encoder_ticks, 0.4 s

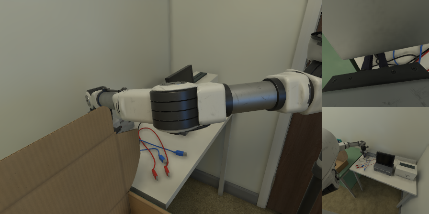R joints -36 92 107 72 -97 -75 -20, 853 13 13, -2 1 -100, -26 -97 0, 17. Torso joints 628. Base. Camera 456 534 520, 30 -83 -46, -95 -31 -4
1642,3093,3268,2870,940,1193,1817,17,628,0,0,2048

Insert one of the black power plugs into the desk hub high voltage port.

1642,3093,3268,2869,939,1193,1817,0,628,0,0,2048
